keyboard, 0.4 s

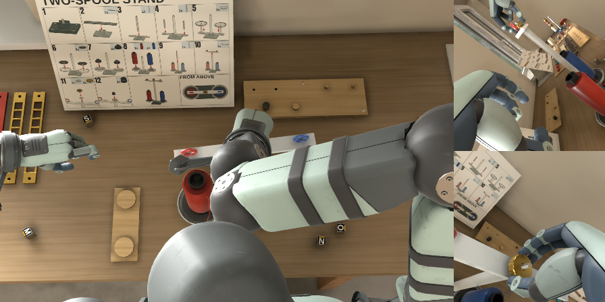R 21 773 295, 0 100 0, 24 0 97, 23, tips 12 21 104, 20 57 105, 5 57 105, -8 36 47. L -260 863 298, 41 91 10, -88 43 -21, 23, tips 14 -14 91, 14 -64 91, 5 -36 62, -8 -34 55. Base. Camera 1935, -1 94 35, 100 1 0

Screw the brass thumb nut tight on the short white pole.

R> d1 f1 q11 z4 thumb 0 -7 1 index 0 4 1 middle 0 4 1
